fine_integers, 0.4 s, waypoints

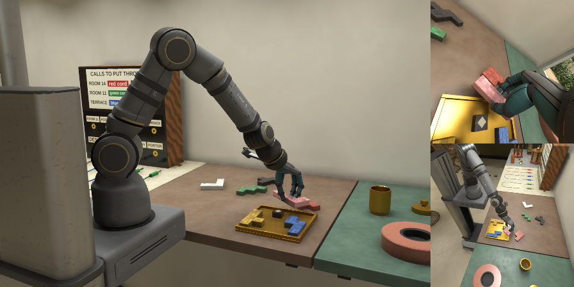R 421 -282 916, 0 0 -100, 82 -57 0, 20, tips 13 23 104, 20 55 105, 5 55 106. Base. Camera -599 -620 1302, 85 48 -21, 48 -88 -3
42093,-28194,91619,-27807,-14603,-1,1982,1302,2254,10388,2033,5496,10527,490,5495,10555,0,0,0

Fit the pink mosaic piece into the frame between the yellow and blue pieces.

32255,-28476,91611,-23826,-20434,15,486,1471,4171,9744,1895,4507,10234,453,4517,10185,-10,5,-2
